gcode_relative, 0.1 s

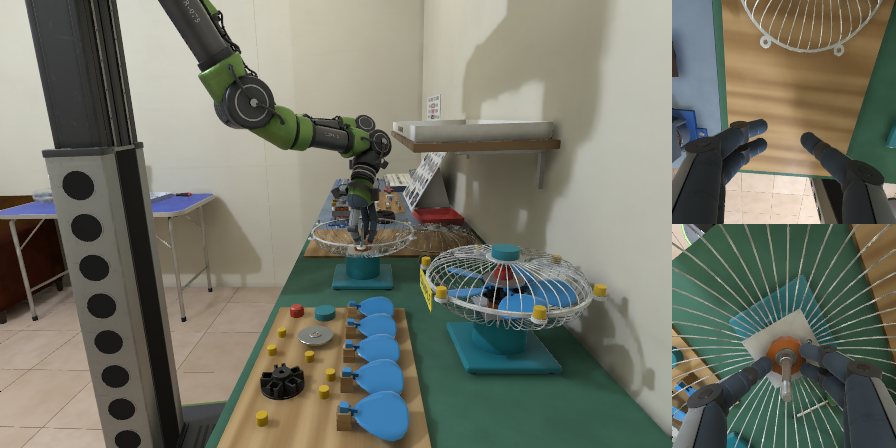R 497 -62 109, 1 -1 -100, 58 82 -1, 28, tips 0 -21 144, 12 25 146, -12 24 146. L 557 267 143, 0 -1 -100, -18 -98 1, 36, tips 0 27 146, 12 -26 146, -12 -26 147. Base. Camera 335 -1019 407, 10 96 -25, 99 -11 -3

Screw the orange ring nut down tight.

T1 G91 G1 X0.5 Y-0.3 Z-0.2 A0.2 B0.0 C6.3 S52.1
T1 M100 (thumb) 0.0 -1.5 0.1
T1 M100 (index) 0.0 2.2 0.0
T1 M100 (middle) 0.0 1.0 -0.1
T2 G91 G1 X0.0 Y0.0 Z0.0 A0.0 B0.0 C0.0 S35.4
